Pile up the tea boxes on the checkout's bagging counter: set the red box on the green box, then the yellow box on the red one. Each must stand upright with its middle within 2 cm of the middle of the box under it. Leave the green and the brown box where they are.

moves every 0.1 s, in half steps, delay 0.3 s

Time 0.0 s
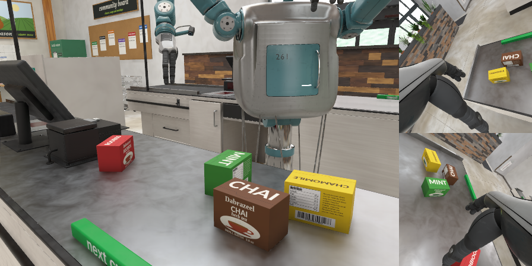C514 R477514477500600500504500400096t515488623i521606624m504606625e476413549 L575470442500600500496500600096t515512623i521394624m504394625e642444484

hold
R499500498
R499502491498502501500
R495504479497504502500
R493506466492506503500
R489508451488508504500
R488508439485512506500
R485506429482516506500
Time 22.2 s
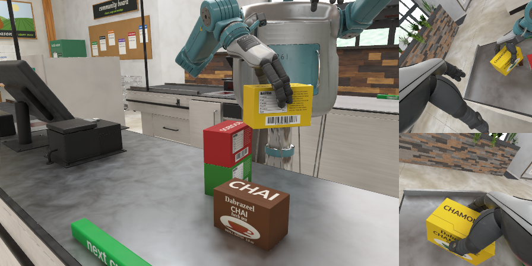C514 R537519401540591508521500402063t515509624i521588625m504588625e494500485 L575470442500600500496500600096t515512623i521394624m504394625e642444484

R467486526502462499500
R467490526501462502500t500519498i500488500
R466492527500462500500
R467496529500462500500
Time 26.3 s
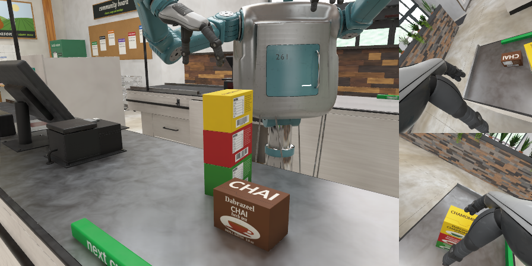C514 R499500434522594524574500432096t515489623i521600626m504604626e473490496 L575470442500600500496500600096t515512623i521394624m504394625e642444484

R480512517498506501500
R492510506
R497504502
hold
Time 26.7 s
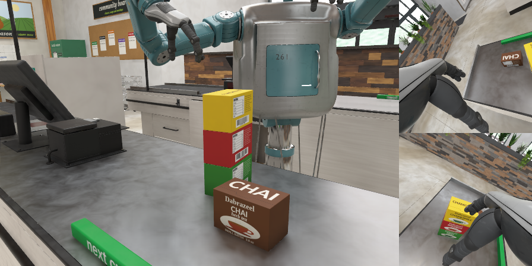C514 R489499443521596519567500425096t515489623i521600626m504604626e463491508 L575470442500600500496500600096t515512623i521394624m504394625e642444484

hold
hold
hold
hold
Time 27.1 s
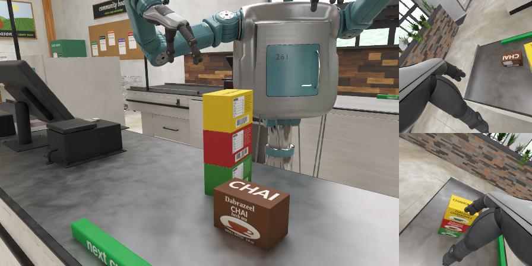C514 R489500443522596519566500425096t515489623i521600626m504604626e462492510 L575470442500600500496500600096t515512623i521394624m504394625e642444484

hold
hold
hold
hold
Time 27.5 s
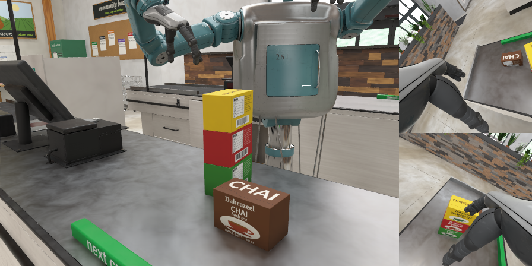C514 R489500443522596519566500425096t515489623i521600626m504604626e462491510 L575470442500600500496500600096t515512623i521394624m504394625e642444484

hold
hold
hold
hold
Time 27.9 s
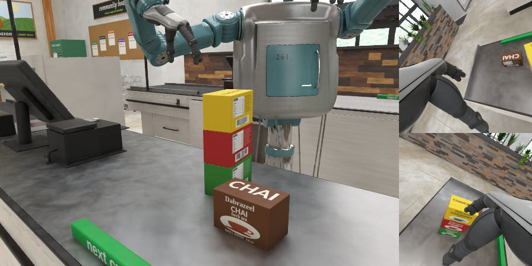C514 R489500443522596519566500425096t515489623i521600626m504604626e462491510 L575470442500600500496500600096t515512623i521394624m504394625e642444484

done
